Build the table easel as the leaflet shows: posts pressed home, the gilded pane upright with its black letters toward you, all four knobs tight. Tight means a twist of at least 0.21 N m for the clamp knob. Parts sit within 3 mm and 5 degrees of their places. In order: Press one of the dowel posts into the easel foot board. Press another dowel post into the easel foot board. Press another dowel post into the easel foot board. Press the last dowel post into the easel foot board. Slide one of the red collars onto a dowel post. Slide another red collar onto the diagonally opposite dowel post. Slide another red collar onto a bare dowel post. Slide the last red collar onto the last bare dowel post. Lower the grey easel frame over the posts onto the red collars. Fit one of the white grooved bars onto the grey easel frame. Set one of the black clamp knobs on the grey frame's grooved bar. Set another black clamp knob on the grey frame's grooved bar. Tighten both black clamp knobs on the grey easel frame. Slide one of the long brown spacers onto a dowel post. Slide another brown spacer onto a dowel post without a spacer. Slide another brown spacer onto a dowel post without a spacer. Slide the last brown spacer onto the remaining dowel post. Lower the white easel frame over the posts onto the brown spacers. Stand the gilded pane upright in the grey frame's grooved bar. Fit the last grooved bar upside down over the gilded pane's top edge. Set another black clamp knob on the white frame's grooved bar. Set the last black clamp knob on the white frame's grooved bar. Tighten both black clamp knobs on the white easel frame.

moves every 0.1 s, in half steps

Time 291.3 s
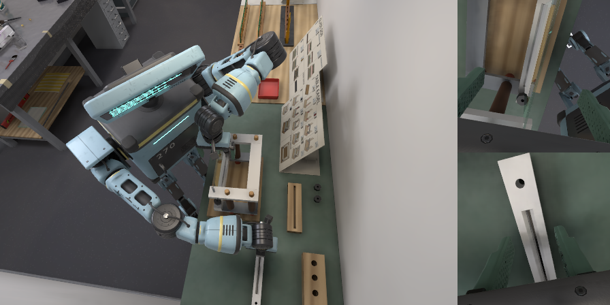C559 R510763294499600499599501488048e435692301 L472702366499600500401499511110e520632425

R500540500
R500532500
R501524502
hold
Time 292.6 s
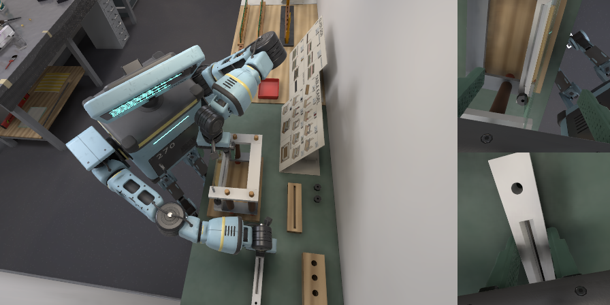C559 R510769295499600499599501488031e436696304 L472701366499600500401499512109e521633425

R502450501 L526462490472512504460
R504424507 L543440483457518509466
R513404521502502499500 L554424480445524512500
R521394535510504499500 L558416478440526516500
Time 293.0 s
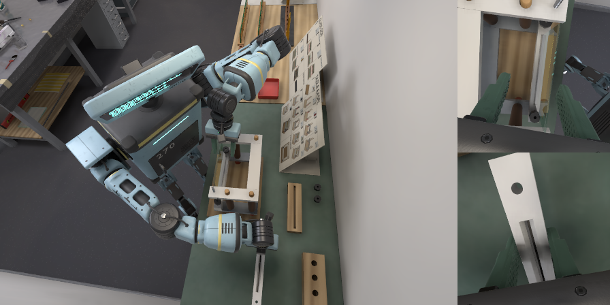C559 R512754296500600500599500487031e435688301 L480689363491595470403499525055e528639443

R527390548520506498500 L558412478439526520500e528570607
R531388553530510495500 L556408479440526524500e521572592
R527384557539514492500 L554406480441526526500e514572569
R520380554545518489500 L555404481443526527500
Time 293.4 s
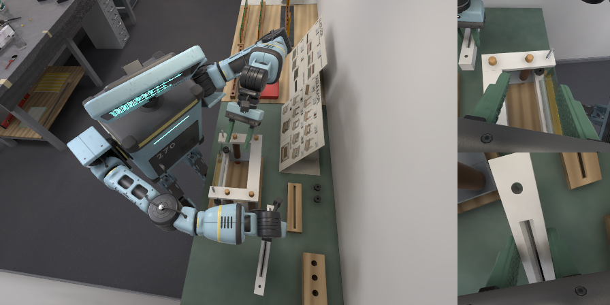C559 R517729308504598521598501479031e438678304 L493669358467569436411498545055e533654463

R508382554547518488500 L556406483445528531500
R498376551548518486500 L556404485446528535500
R488374545547518484500 L552412486452524535500
R477376542547518482500 L543424489459520531500
